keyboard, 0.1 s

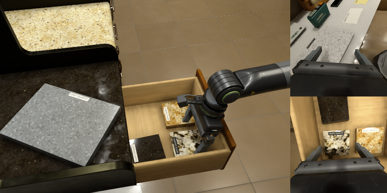R 133 624 392, -26 97 -4, -17 0 99, 110. L 20 462 -328, -60 62 50, 78 30 56, 110. Camera 683, -1 75 66, 100 2 0

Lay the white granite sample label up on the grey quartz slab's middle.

R> a1 f9 s1
